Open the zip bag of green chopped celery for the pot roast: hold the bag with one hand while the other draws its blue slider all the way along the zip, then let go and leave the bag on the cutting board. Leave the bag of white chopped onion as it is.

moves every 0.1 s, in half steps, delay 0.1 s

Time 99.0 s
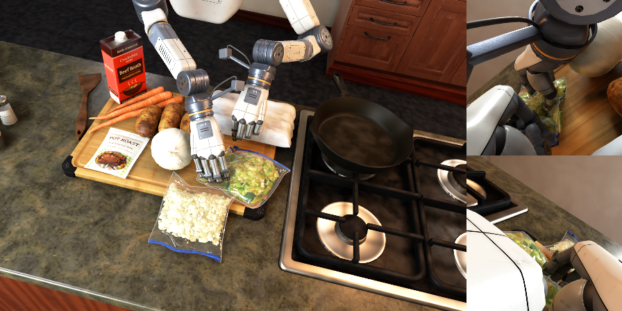C548 R511675395530595490510486401026t521531622i521572625m504571625r488573622l473569609e460616480 L519667418490599490529513595000t521456581i517452625m506456574r490460566l478461559e576640493

Rt494497501i500495500r500499500
Rt494497501
Ri500495499m500497499
Rt494498500
Rt494498500i500495499
Rt494497501
Ri500495500
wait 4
Rt494497500i500496499
hold
hold
hold
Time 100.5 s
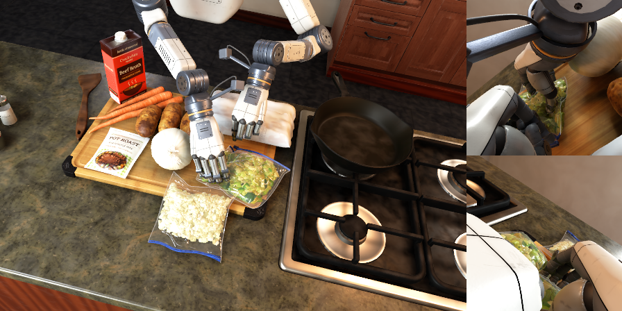C548 R511675395530595490509487401033t521525623i521574626m504572626r488573622l473567609e460616480 L519667418490599490529513595000t521456581i517452625m506456574r490460566l478461559e576640493

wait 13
Rl499499500
hold
hold
hold
hold
hold
hold
hold
hold
hold
L492510498502508492500
L484518498504514484500
L482522498504512488500
L490524498
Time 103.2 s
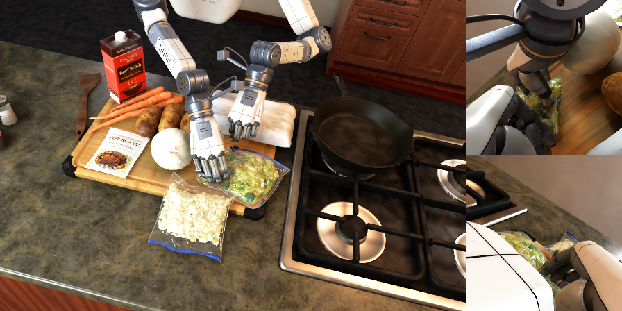C548 R511675395530595490509487401033t521525623i521574626m504572626r488573622l473567609e460616480 L517669418496600492535509593000t521456581i517452625m506456574r490460566l478461559e574641490

L496524498
L498522498
L500514496
L502506494
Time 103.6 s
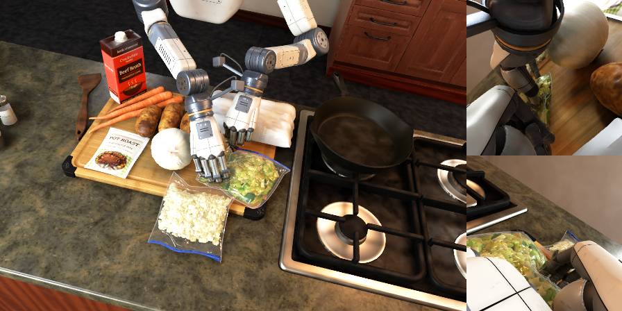C548 R511675395530595490509487401033t521525623i521574626m504572626r488573622l473567609e460616480 L516674418497600492536508593000t521456581i517452625m506456574r490460566l478461559e573642491

L508502492
L514500490498502500500
L522500485496504502500
L528500483494506502500
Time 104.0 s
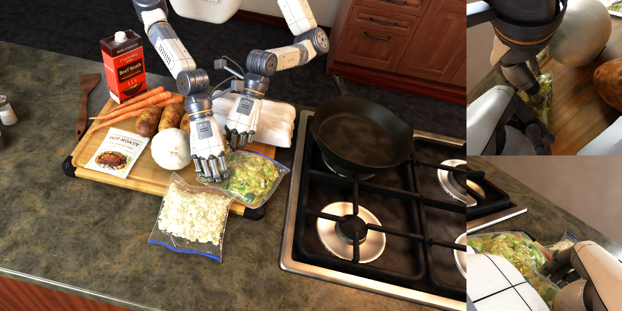C548 R511675395530595490509487401033t521525623i521575626m504572626r488573622l473567609e460616480 L517674416496600491538510592000t521456581i518453624m506456574r490460566l478461559e575641491

L534500481490506502500i499499500
L534502481488506504500
L522502485
L512500492i499497501
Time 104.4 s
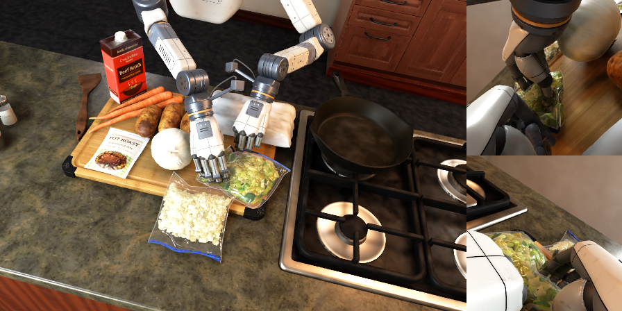C548 R511675395530595490509487401033t521525623i521575626m504572626r488573622l473567609e460616480 L523674413493599485541516590000t521456581i518456623m506456574r490460566l478461559e579639494

L506500494
Li499496502
hold
Li499495502
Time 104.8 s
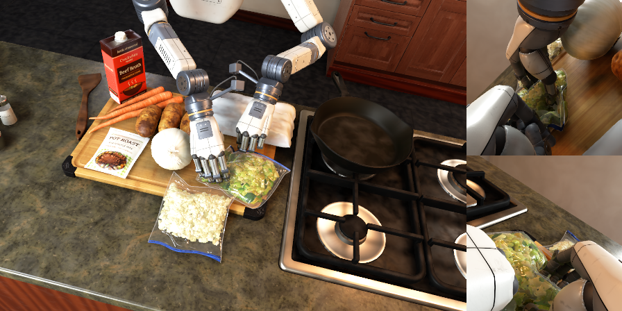C548 R511675395530595490509487401033t521525623i521575626m504572626r488573622l473567609e460616480 L523674413493599485541517590000t521456581i518456623m506456574r490460566l478461559e579639494

Li499494502
Li498492502
hold
Li498493503
Li498491503
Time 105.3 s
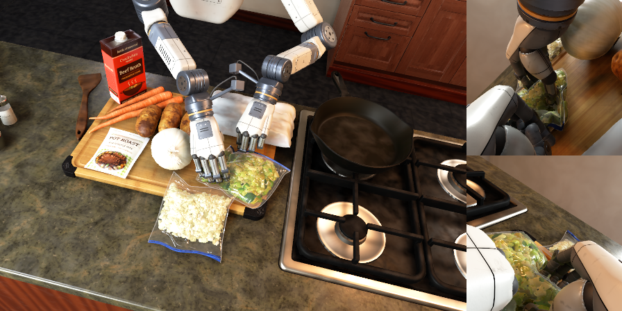C548 R511675395530595490509487401033t521525623i521575626m504572626r488573622l473567609e460616480 L523674413493599485541517590000t521456581i518454623m506456574r490460566l478461559e579639494

Li498492503
hold
Li498493502
Li499494501
hold
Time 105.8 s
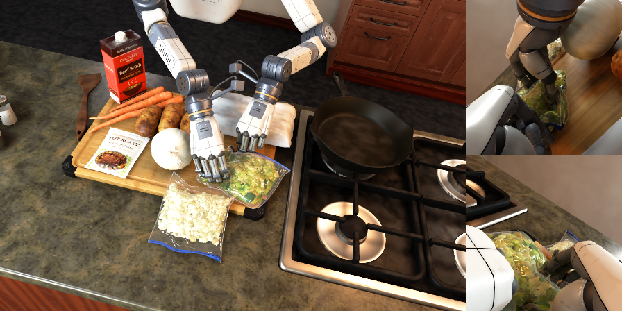C548 R511675395530595490509487401033t521525623i521575626m504572626r488573622l473567609e460616480 L523674413493599485541517590000t521456581i517453624m506456574r490460566l478461559e579639494

Li498490502
Li498490503
Li499497501
Li500502500
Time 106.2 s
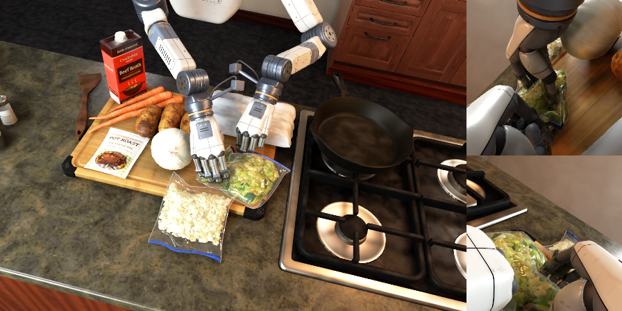C548 R511675395530595490509487401033t521525623i521575626m504572626r488573622l473567609e460616480 L524674413493599485541517590000t521456581i517448625m506456574r490460566l478461559e579639494

Li500504499
Li501505499
Li501505498
Li501506498
Li501506498
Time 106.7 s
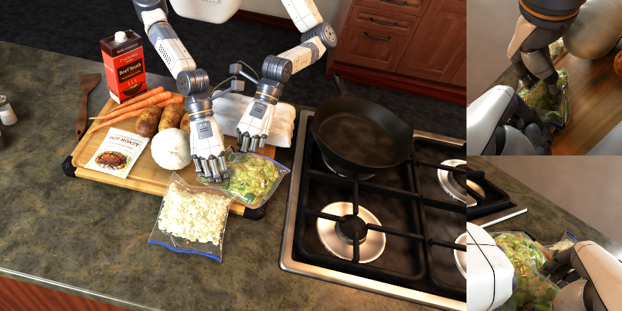C548 R511675395530595490509487401033t521525623i521575626m504572626r488573622l473567609e460616480 L524674412493599485541517590000t521456581i517452624m506456574r490460566l478461559e579639494

Li500503499
Li501506498
Li501507497
hold
Li502509496
Li502510496
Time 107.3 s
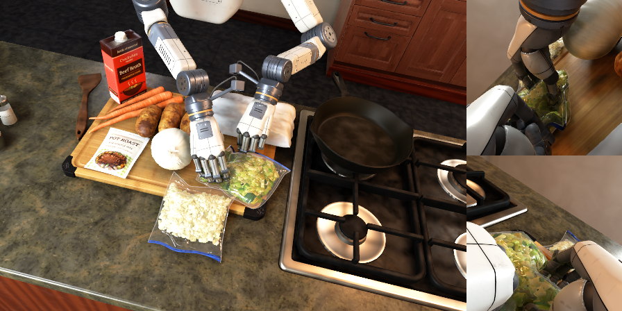C548 R511675395530595490509487401033t521525623i521575626m504572626r488573622l473567609e460616480 L523674412493599485541517590000t521456581i518453624m506456574r490460566l478461559e579639494

hold
Li501511495
Li501509496
hold
Li500506497
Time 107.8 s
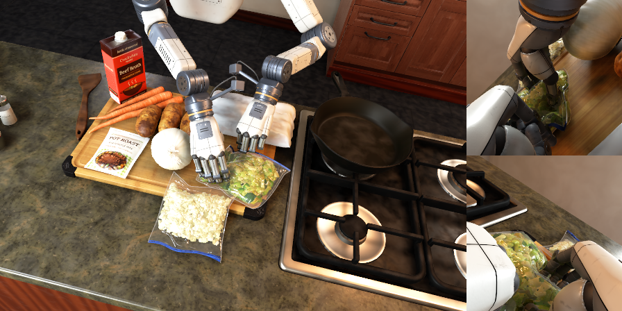C548 R511675395530595490509487401033t521525623i521575626m504572626r488573622l473567609e460616480 L523674413493599485541517590000t521456581i520459622m506456574r490460566l478461559e579639494

Li499502498
Li500504498
Li499499501
Li499496502
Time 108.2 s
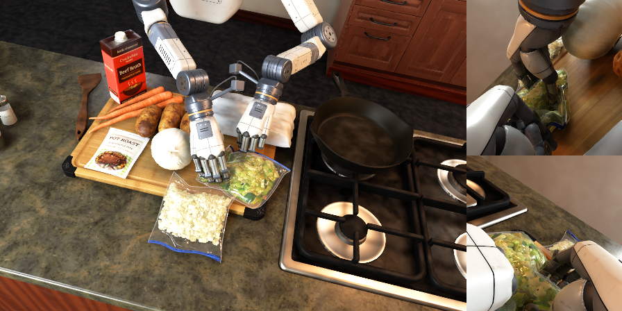C548 R511675395530595490509487401033t521525623i521575626m504572626r488573622l473567609e460616480 L524674413493599485541517590000t521456581i520463620m506456574r490460566l478461559e579639494

Li499498501
Li498496501
Li498497501
Li497496501
Li497496501
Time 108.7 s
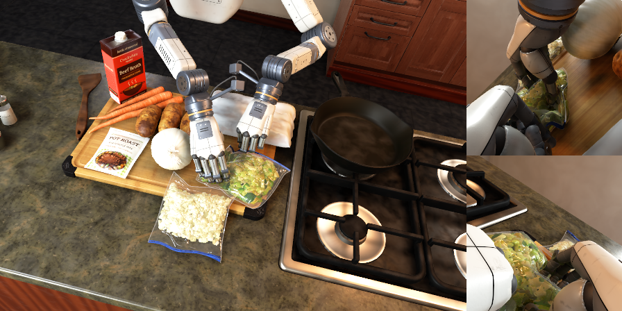C548 R511675395530595490509487401033t521525623i521575626m504572626r488573622l473567609e460616480 L523674413493599485541517590000t521457581i518456623m506456574r490460566l478461559e579639494

Li497496501
Li497495501
Li497495501
Li496494501
Li496494501
Li496493502
hold
Li497495501
Li496495501
hold
hold
Li496494501
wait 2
Li496493502
hold
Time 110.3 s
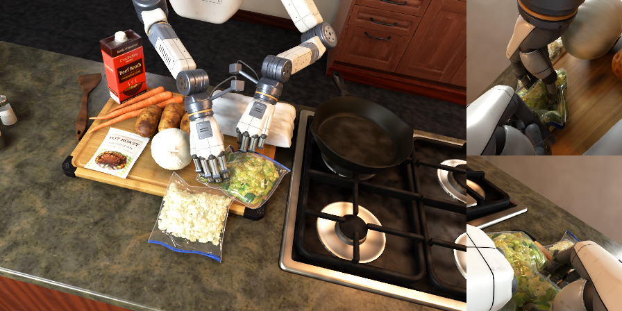C548 R511675395530595490509487401033t521525623i521575626m504572626r488573622l473567609e460616480 L523674413493599485541517590000t521456581i517454624m506456574r490460566l478461559e579639494

Li496493502
Li496494501
hold
Li496496500
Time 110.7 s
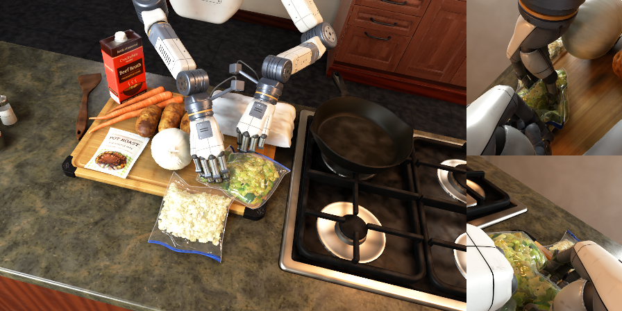C548 R511675395530595490509487401033t521525623i521575626m504572626r488573622l473567609e460616480 L524674413493599485541517590000t521456581i517449625m506456574r490460566l478461559e579639494

Li497498500
Li497499500
Li497500500
Li497501500
Li498501499
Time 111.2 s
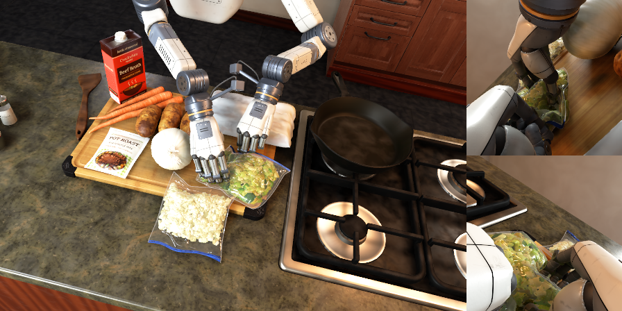C548 R511675395530595490509487401033t521525623i521575626m504572626r488573622l473567609e460616480 L524674413493599485541517590000t521456581i516448626m506456574r490460566l478461559e579639494

Li498502499
Li499504498
Li498502499
Li499503499
Li499504498
Li499505498
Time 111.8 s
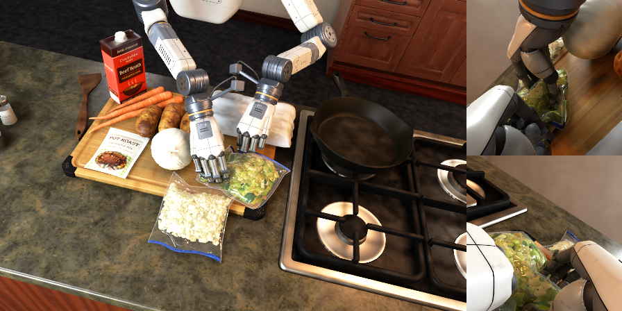C548 R511675395530595490509487401033t521525623i521575626m504572626r488573622l473567609e460616480 L524674412493599485541517590000t521456581i517452624m506456574r490460566l478461559e579639494

Li500505498
Li500506498
Li499502499
Li501508497
Li500505498
hold
Li500507497
Li501508497
Li501509496
Li502510496
Li502511495
Li502511495
Li502512495
Li502511495
Li502512494
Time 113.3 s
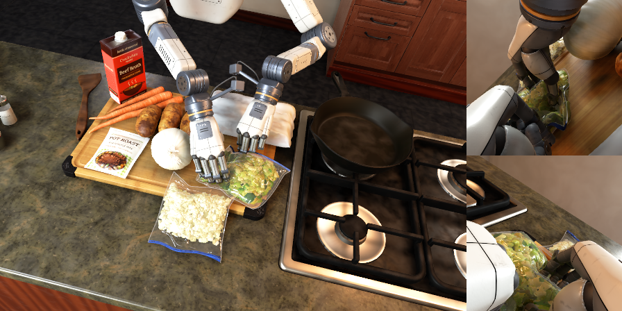C548 R511675395530595490509487401033t521525623i521575626m504572626r488573622l473567609e460616480 L523674412493599485541517590000t521456580i519459622m506456574r490460566l478461559e579639494

Li501508496
hold
Li501502499
Li500501500
Li499498501
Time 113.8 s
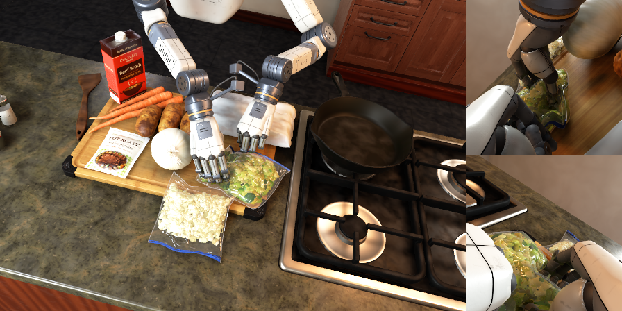C548 R511675395530595490509487401033t521525623i521575626m504572626r488573622l473567609e460616480 L524674413493599485541517590000t521457581i519464620m506456574r490460566l478461559e579639494

Li498494503
Li498491503
Li498492503
Li498493502
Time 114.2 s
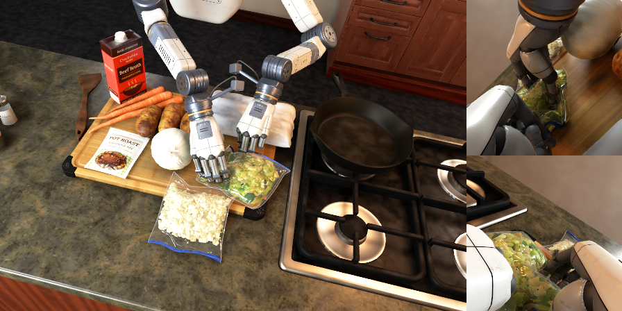C548 R511675395530595490509487401034t521525623i521575626m504572626r488573622l473567609e460616480 L523674413493599485541517590000t521457581i518456623m506456574r490460566l478461559e579639494

Li498494502
Rr500499500 Li498496501
Li498496501
Li498494502
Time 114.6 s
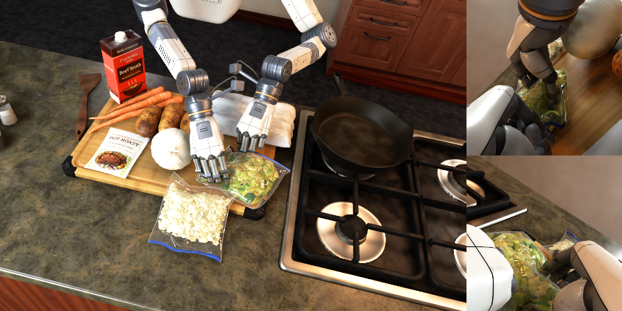C548 R511675395530595490509487401034t521525623i521575626m504572626r488573622l473567609e460616480 L523674413493599485541517590000t521456581i518455623m506456574r490460566l478461559e579639494

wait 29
Rr500499500
hold
hold
Li499497500
hold
hold
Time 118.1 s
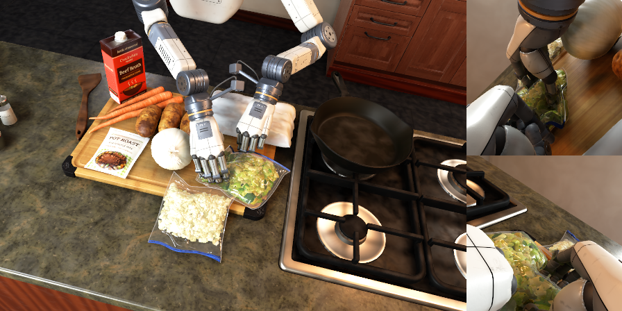C548 R511675395530595490509487401034t521525623i521575626m504572626r488573622l473567609e460616480 L523674413493599485541517590000t521456581i517452624m506456574r490460566l478461559e579639494

Li499498501
Li499499501
Li498495501
Li499499500
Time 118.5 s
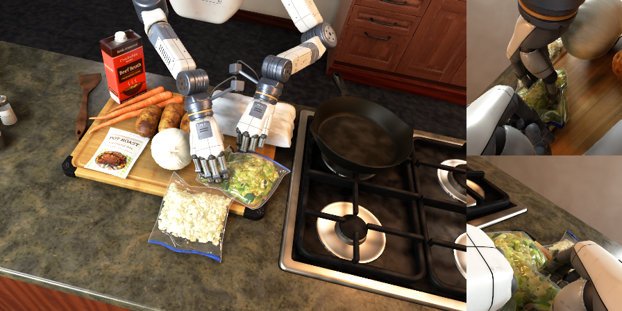C548 R511675395530595490509487401034t521525623i521575626m504572626r488573622l473567609e460616480 L523674413493599485541517590000t521456581i517452624m506456574r490460566l478461559e579639494

hold
Li500503499
Li499500500
Li500505498
Li500502499
Li500503499
Li500503499
Li500504499
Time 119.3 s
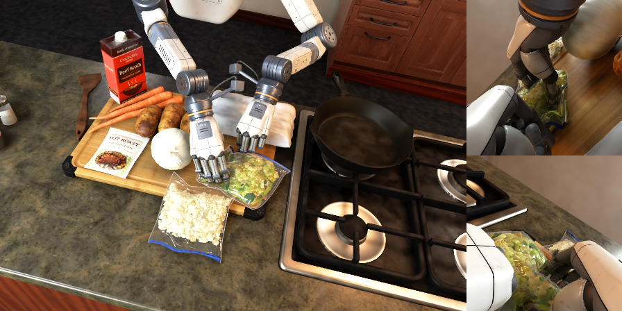C548 R511675395530595490509487401034t521525623i521575626m504572626r488573622l473567609e460616480 L523674413493599485541517590000t521456581i518455623m506456574r490460566l478461559e579639494

Li501505498
Li501506497
hold
hold
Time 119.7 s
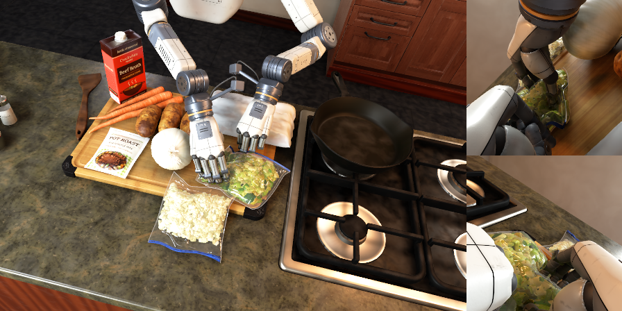C548 R511675395530595490509487401034t521525623i521575626m504572626r488573622l473567609e460616480 L523674412493599485541517590000t521456581i519459621m506456574r490460566l478461559e579639494

Li500499501
Li499496502
Li499495502
Li499495502
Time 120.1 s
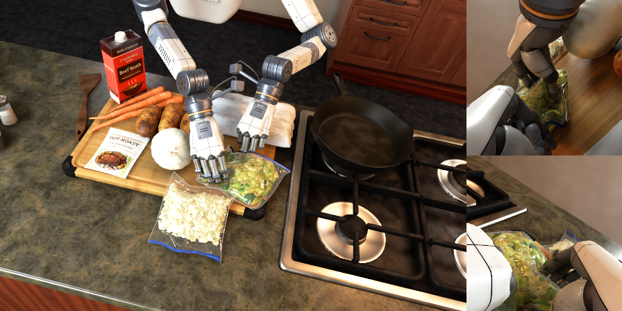C548 R511675395530595490509487401034t521525623i521575626m504572626r488573622l473567609e460616480 L524674413493599485541517590000t521456581i519461621m506456574r490460566l478461559e579639494

Li499494503
hold
Li499495502
Li499496501
Li499496501
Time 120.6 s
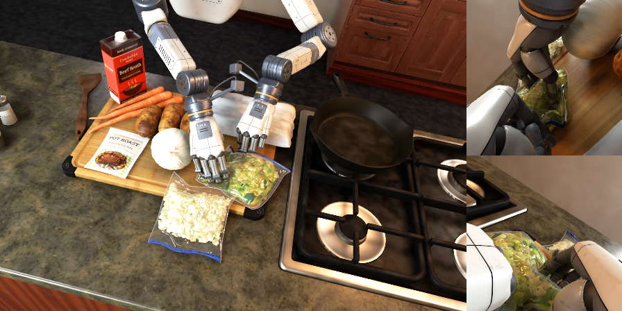C548 R511675395530595490509487401034t521525623i521575626m504572626r488573622l473567609e460616480 L523674413493599485541517590000t521456581i518457623m506456574r490460566l478461559e579639494

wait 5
Li499498501
Li500499500
Li499500500
Li500501500
hold
Li500503499
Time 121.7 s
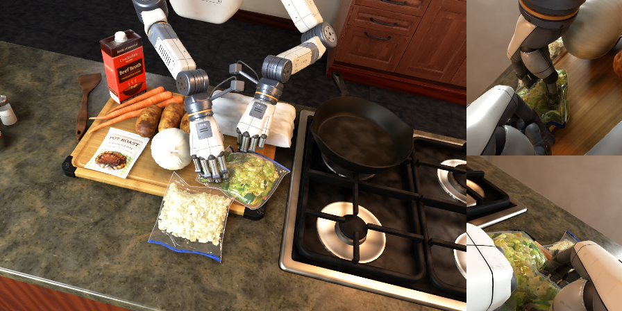C548 R511675395530595490509487401034t521525623i521575626m504572626r488573622l473567609e460616480 L523674413493599485541517590000t521456581i518456623m506456574r490460566l478461559e579639494

hold
hold
Li500502499
hold
Li500501499
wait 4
Li500501500
hold
hold
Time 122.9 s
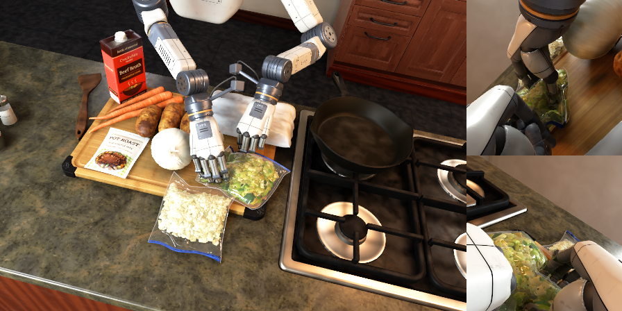C548 R511675395530595490509487401034t521525623i521575626m504572626r488573622l473567609e460616480 L523674413493599485541517590000t521456581i518459622m506456574r490460566l478461559e579639494

Li500501499
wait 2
Li499497501
hold
Li499498501
hold
Li500499501
hold
Li500499500
hold
Li500499500
Li500500501
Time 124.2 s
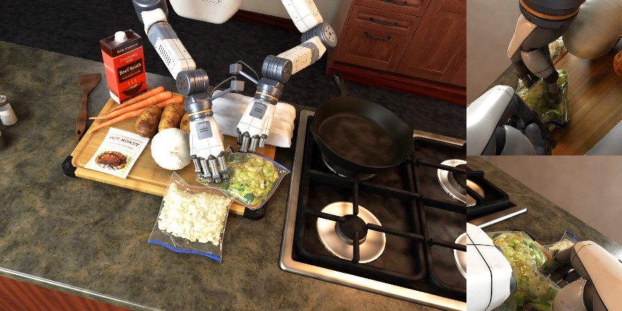C548 R511675395530595490509487401034t521525623i521575626m504572626r488573622l473567609e460616480 L524674413493599485541517590000t521456581i519460620m506456574r490460566l478461559e579639494

hold
Li500501500
R496520508
Li499500500
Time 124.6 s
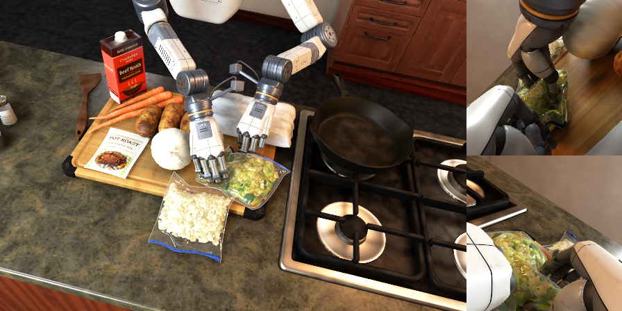C548 R511675395530595490509487401034t521525623i521575626m504572626r488573622l473567609e460616480 L524674413493599485541517590000t521456580i519461621m506456574r490460566l478461559e579639494

Li498494503
Li498492503
hold
hold
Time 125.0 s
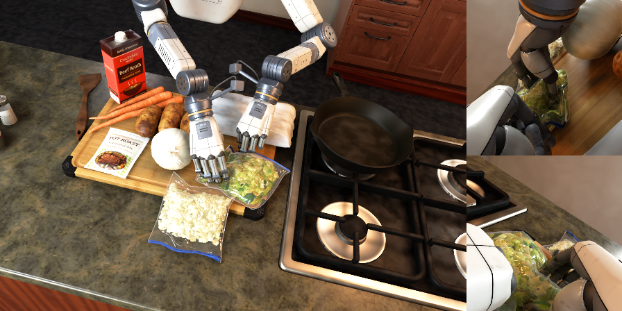C548 R511675395530595490509487401034t521525623i521575626m504572626r488574622l473567609e460616480 L523674413493599485541517590000t521457581i518455623m506456574r490460566l478461559e579639494

Li499494502
Li499493502
hold
Rr500499500 Li499496501
Li499495501
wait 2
Li499494502
hold
Li499494502
Li499494502
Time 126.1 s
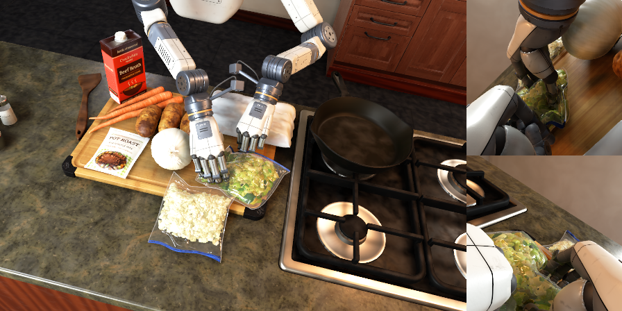C548 R511675395530595490509487401034t521525623i521575626m504572626r488574622l473567609e460616480 L523674413493599485541517590000t521456581i517452625m506456574r490460566l478461559e579639494

hold
hold
Li499495501
Li499496501
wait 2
Li499499500
Li499500500
hold
Li499500500
Li500501500
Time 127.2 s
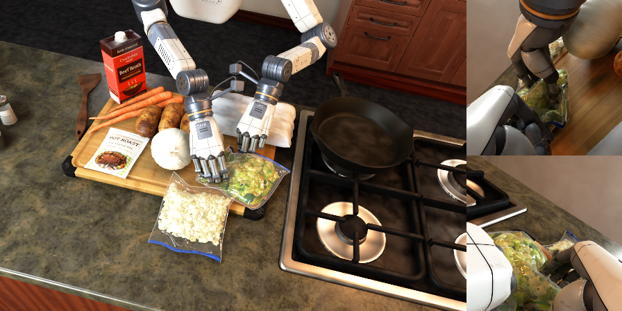C548 R511675395530595490509487401034t521525623i521575626m504572626r488574622l473567609e460616480 L523674413493599485541517590000t521456581i517449625m506456574r490460566l478461559e579639494

Li500502499
Li500503499
Li500502500
hold
Li500503499
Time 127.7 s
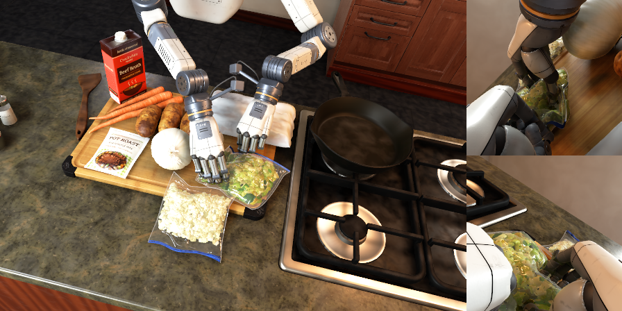C548 R510675395530595490509487401034t521525623i521575626m504572626r488574622l473567609e460616480 L523674412493599485541517590000t521456581i517450625m506456574r490460566l478461559e579639494

Li500504499
hold
Li500505498
Li501505498
hold
Li501508497
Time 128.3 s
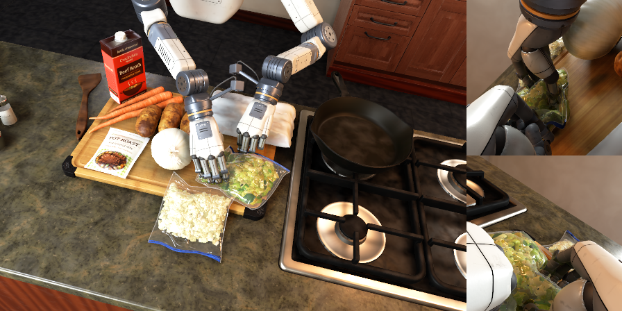C548 R510675395530595490509487401034t521525623i521575626m504572626r488574622l473567609e460616480 L523674412493599485541517590000t521456581i517450625m506456574r490460566l478461559e579639494

hold
hold
Li501506498
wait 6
Li501507497
hold
Li501508497
hold
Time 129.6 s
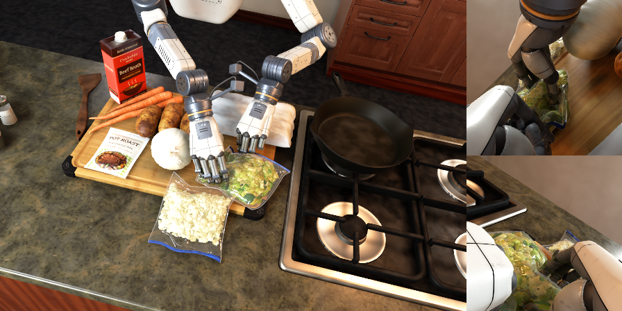C548 R510675395530595490509487401034t521525623i521575626m504572626r488574622l473567609e460616480 L523674412493599485541517590000t521456581i518454624m506456574r490460566l478461559e579639494

Li501505498
Li500503499
Li500501499
Li500499500
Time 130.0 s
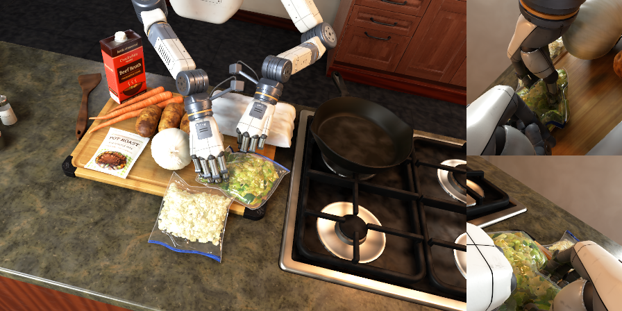C548 R510675395530595490509487401034t521525623i521575626m504572626r488574622l473567609e460616480 L523674413493599485541517590000t521456580i518457623m506456574r490460566l478461559e579639494

Li500501499
Li500500499
Li500499500
Li500498500
hold
Li499497501
Li499496501
hold
Li499496501
Li499495501
Li499495502
Li498494502
Li498493502
Li498492502
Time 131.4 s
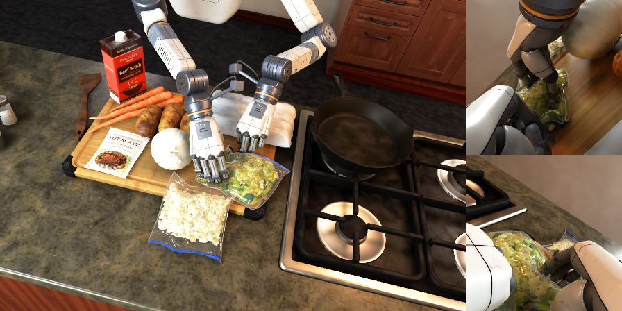C548 R510675395530595490509487401034t521525623i521575626m504572626r488574622l473567609e460616480 L523674413493599485541517590000t521456581i517452624m506456574r490460566l478461559e579639494

hold
Li498492502
hold
Li498492502
Li498491502
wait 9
Li498492502
hold
hold
hold
Li499496501
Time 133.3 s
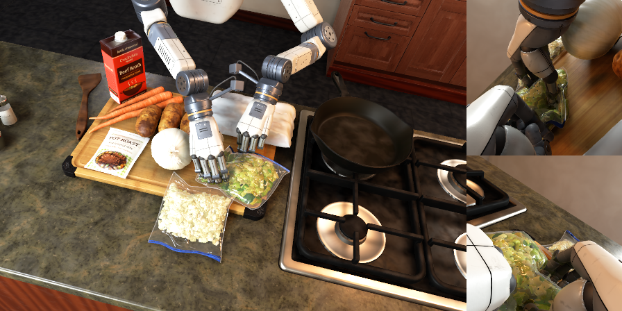C548 R510675395530595490509487401034t521525623i521575626m504572626r488574622l473567609e460616480 L524674413493599485541517590000t521456581i516447626m506456574r490460566l478461559e579639494

hold
Li499498500
hold
Li499500500
Li499500500
Li500501500
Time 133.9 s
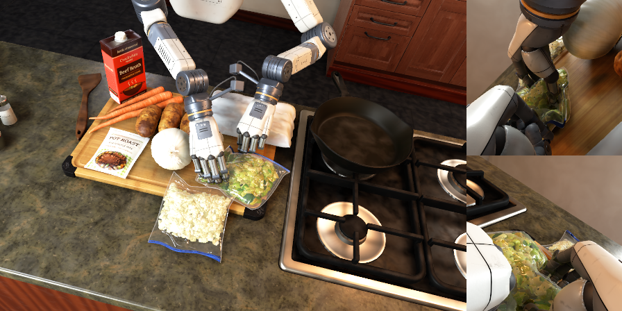C548 R510675395530595490509487401034t521525623i521575626m504572626r488574622l473567609e460616480 L524674413493599485541517590000t521456581i516448626m506456574r490460566l478461559e579639494

hold
Li500502499
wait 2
Li500503499
hold
Li500504499
hold
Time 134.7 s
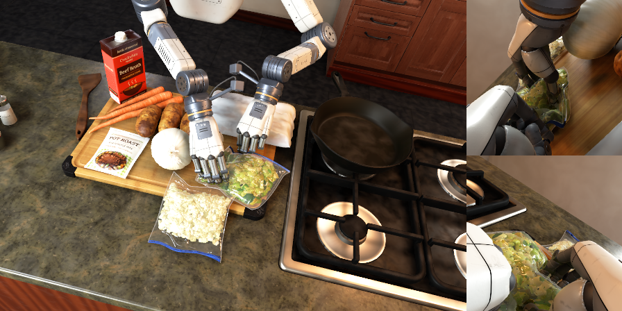C548 R510675395530595490509487401034t521525623i521575626m504572626r488574622l473567609e460616480 L524674412493599485541517590000t521456581i517449625m506456574r490460566l478461559e579639494

hold
Li500504499
Li501505498
Li501506498
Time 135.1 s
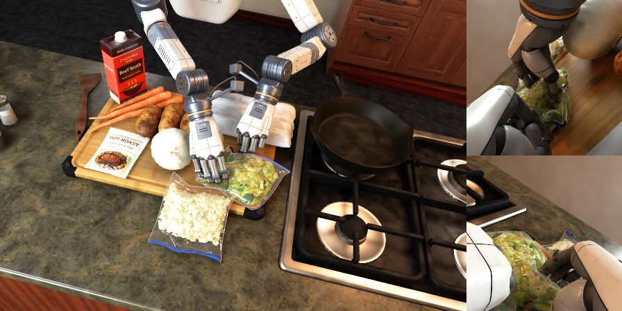C548 R510675395530595490509487401034t521525623i521575626m504572626r488574622l473567609e460616480 L523674412493599485541517590000t521456581i517450625m506456574r490460566l478461559e579639494

hold
Li501505498
hold
hold
Li499500500
